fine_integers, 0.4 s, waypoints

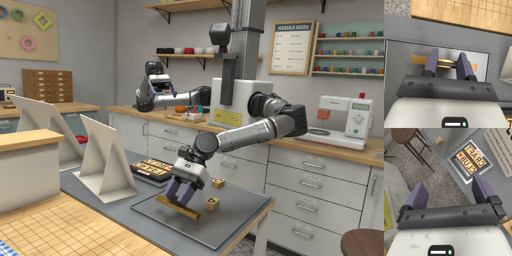R 471 -36 307, 11 77 -63, 98 -20 -8, 94. L 723 451 71, 69 17 -71, 25 -97 0, 40. Base. Camera 1122 1004 409, -61 -77 -20, -79 61 6
47059,-3585,30669,-18909,-14755,-8224,9400,72315,45083,7105,-27968,-3591,-11604,3953,0,0,0

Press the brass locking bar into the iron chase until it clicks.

47069,-3577,30667,-18910,-14757,-8223,9400,70196,40899,10526,-27972,-3592,-11590,2169,-3,7,2
